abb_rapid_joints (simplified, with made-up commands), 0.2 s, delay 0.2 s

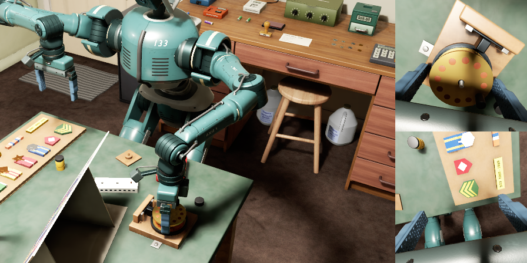R joints 115 42 -91 111 -67 98 -110, 390 -147 961, 0 0 -100, 0 -100 0, 110. L joints 105 43 -114 67 106 -82 129, 572 338 831, 1 -1 -100, -95 -31 -1, 99. Torso joints 244. Base. Camera 1350 741 1707, -75 -33 -57, -43 90 5
T_ROB_R: MoveAbsJ [114.7,41.6,-91.0,110.5,-67.1,97.8,-109.6], v10, fine, tool0;
T_ROB_R: g_MoveTo 110.0;
T_ROB_L: MoveAbsJ [105.3,42.6,-114.2,66.6,106.0,-81.6,128.7], v10, fine, tool0;
T_ROB_L: g_MoveTo 99.1;
Set_torso [243.5];
Set_base [0.0,0.0,0.0];

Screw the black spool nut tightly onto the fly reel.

T_ROB_L: MoveAbsJ [106.2,42.6,-113.7,66.2,106.2,-83.0,128.4], v20, fine, tool0;
T_ROB_L: g_MoveTo 100.4;
Set_base [-0.2,0.0,0.0];
